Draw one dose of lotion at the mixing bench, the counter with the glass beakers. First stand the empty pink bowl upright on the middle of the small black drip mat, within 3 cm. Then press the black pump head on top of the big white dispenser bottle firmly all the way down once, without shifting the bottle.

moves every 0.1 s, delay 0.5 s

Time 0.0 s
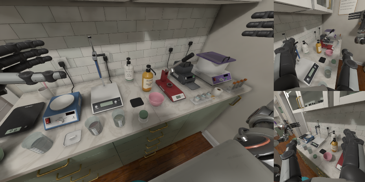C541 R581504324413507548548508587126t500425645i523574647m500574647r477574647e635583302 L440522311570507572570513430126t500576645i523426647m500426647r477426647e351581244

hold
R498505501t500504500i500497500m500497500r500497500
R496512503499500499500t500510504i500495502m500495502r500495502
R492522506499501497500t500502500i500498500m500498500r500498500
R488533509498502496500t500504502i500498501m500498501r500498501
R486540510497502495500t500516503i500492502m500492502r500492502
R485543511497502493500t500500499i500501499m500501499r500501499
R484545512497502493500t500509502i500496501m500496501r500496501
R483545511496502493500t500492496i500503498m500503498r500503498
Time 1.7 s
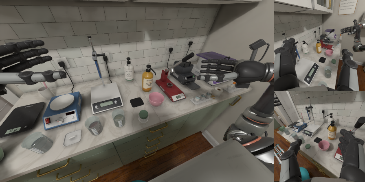C541 R565548336421531552557506582105t500441648i523564648m500564648r477564648e619612294 L440522311570507571570513430126t500576645i523426647m500426647r477426647e351581244

R484544512497503493500
R483544512496502493500
R483543511497502493500
R484541510498502494500
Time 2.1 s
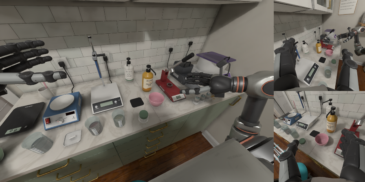C541 R558569341427543553560504580121t500430645i523569647m500569647r477569647e616620283 L440522311570507571570513430126t500576645i523426647m500426647r477426647e351581244

R487534507498502496500
R491524505498502497500e491508491
R495513503
hold
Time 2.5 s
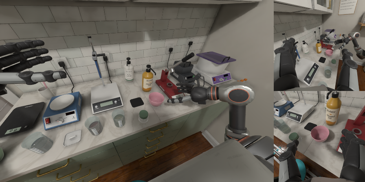C541 R552586346433552553563502578122t500430645i523569647m500569647r477569647e613625277 L440522311570507572570513430126t500576645i523426647m500426647r477426647e351581244

hold
R500500500
hold
R499501501
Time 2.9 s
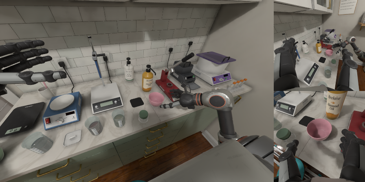C541 R546600349438557553565500576122t500429645i523569647m500569647r477569647e608630270 L440522311570507571570513430126t500576645i523426647m500426647r477426647e351581244

R495504505
R490508509
R483514514
R479519518
R479519518e484508507
R481516516e484507507
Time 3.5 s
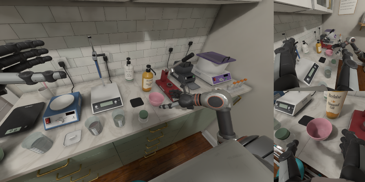C541 R546601349438557553565500576122t500429645i523569647m500569647r477569647e607630271 L440522311570507571570513430126t500576645i523426647m500426647r477426647e351581244

R485513513e488505505
R490509509
R496505504
hold
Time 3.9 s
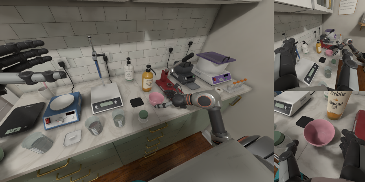C541 R538608356438558553565500576122t500429645i523569647m500569647r477569647e602633274 L440522311570507572570513430126t500576645i523426647m500426647r477426647e351581244

hold
Rt500504500i500497500m500497500r500497500
Rt500509500i500491500m500491500r500491500
Rt500512500i500489500m500489500r500489500
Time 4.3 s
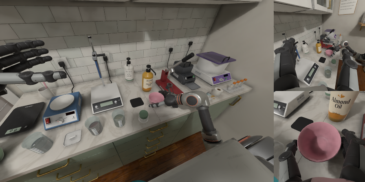C541 R533612361438557553565500576122t500429645i523569647m500569647r477569647e598634275 L440522311570507572570513430126t500576645i523426647m500426647r477426647e351581244

Ri500489500m500489500r500489500
Rt500507500i500489500m500489500r500489500
Rt500505500i500491500m500491500r500491500
Rt500499500i500501500m500496500r500496500
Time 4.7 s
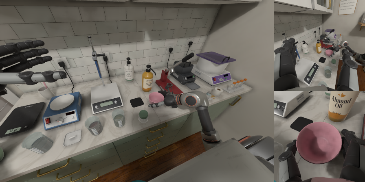C541 R532613361438557553565500576114t500433645i523565647m500565647r477565647e598635275 L440522311570507571570513430126t500576645i523426647m500426647r477426647e351581244

Rt500497500i500500499m500501500r500501500
Rt500502501i500498500m500499500r500500499
Rt500507501i500495500m500497500r500498500
R499498500t500509501m500496500r500496500
